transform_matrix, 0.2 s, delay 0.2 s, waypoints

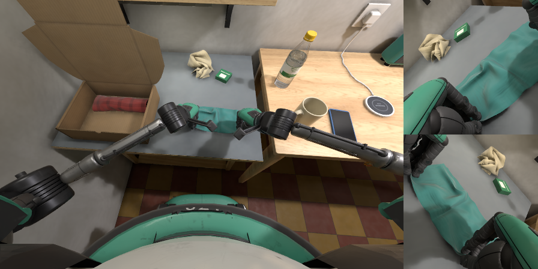R 419 -151 18, -1 1 -100, 95 31 0, 0, tips 16 38 125, 21 51 126, 3 54 126, -12 47 121, -28 49 110. L 442 36 17, 0 1 -100, -97 26 0, 0, tips 16 -37 125, 23 -50 126, 3 -47 125, -13 -47 122, -27 -49 109. Base. Head 0 55. Camera 128 0 543, 46 0 -89, 0 -100 0
right matrix: -0.312 0.950 -0.006 0.419 0.950 0.312 0.005 -0.151 0.007 -0.005 -1.000 0.018; gripper: 0.000; thumb: 0.016 0.038 0.125; index: 0.021 0.051 0.126; middle: 0.003 0.054 0.126; ring: -0.012 0.047 0.121; little: -0.028 0.049 0.110
left matrix: -0.259 -0.966 0.002 0.442 -0.966 0.259 0.006 0.036 -0.006 -0.001 -1.000 0.017; gripper: 0.000; thumb: 0.016 -0.037 0.125; index: 0.023 -0.050 0.126; middle: 0.003 -0.047 0.125; ring: -0.013 -0.047 0.122; little: -0.027 -0.049 0.109
base: 0.000 0.000 0.000
head: 0.001 0.959

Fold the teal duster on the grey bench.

right matrix: -0.312 0.950 -0.006 0.426 0.950 0.312 0.005 -0.152 0.007 -0.004 -1.000 0.045; thumb: 0.019 0.069 0.110; index: 0.019 0.033 0.117; middle: 0.005 0.045 0.121; ring: -0.012 0.048 0.121
left matrix: -0.248 -0.969 0.002 0.449 -0.969 0.248 0.005 0.036 -0.006 -0.001 -1.000 0.045; thumb: 0.019 -0.070 0.110; index: 0.019 -0.033 0.118; middle: 0.005 -0.041 0.121; little: -0.027 -0.050 0.109
